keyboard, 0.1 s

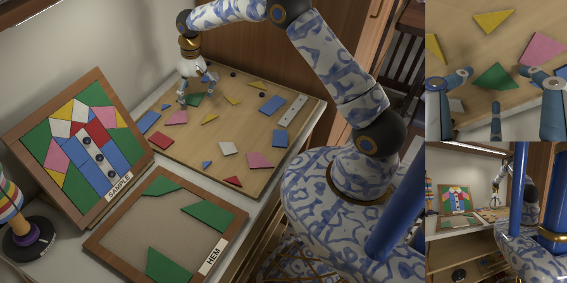R -70 803 963, 0 100 0, -100 0 3, 90, tips 0 -53 146, 46 27 146, -46 26 146. Base. Camera 845, -1 73 68, 100 1 0

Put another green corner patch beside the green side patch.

-
